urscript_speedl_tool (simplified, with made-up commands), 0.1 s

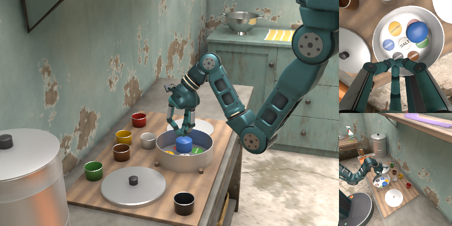R 35 621 1196, -7 100 -1, 99 7 12, 3, tips 0 -10 153, 8 4 153, -9 5 153. Base. Camera 758, 0 42 91, 100 1 0

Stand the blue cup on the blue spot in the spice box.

speedl(in_tool([0.074, 0.012, 0.045, -0.07, 0.25, 0.58]), a=5)
rq_move(203)
set_thumb([0.000, -0.056, 0.003])
set_index([0.051, 0.029, 0.002])
set_middle([-0.049, 0.030, 0.001])
set_base([0.000, 0.000, 0.00])
